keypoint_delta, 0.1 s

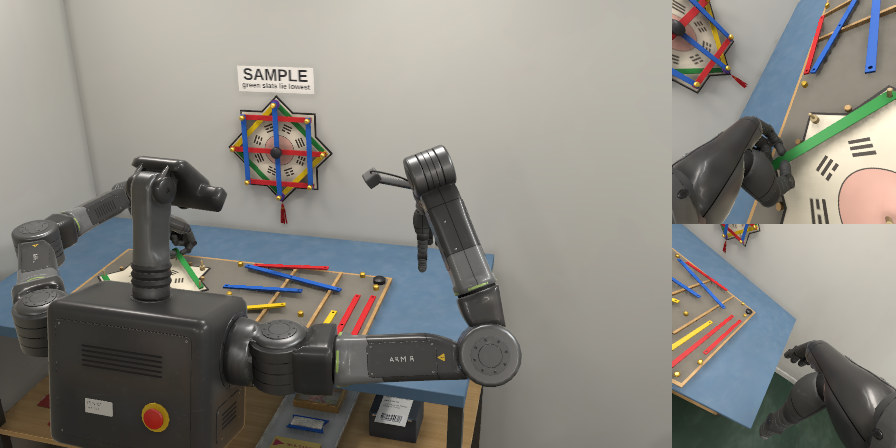R 156 576 1206, 0 100 0, 28 0 96, 96, tips 15 -12 123, 21 106 124, 4 106 125, -13 107 122, -28 104 102. L -441 821 1728, -3 100 2, -87 -1 -49, 2, tips 17 -34 106, 19 -57 108, 6 -44 63, -10 -43 56, -22 -42 51. Base. Camera 853, -1 39 92, 100 3 0

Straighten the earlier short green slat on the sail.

R500500500 L499501501505500501497500497t500494496i501506497m500500500r500500500l500500500 B500500500
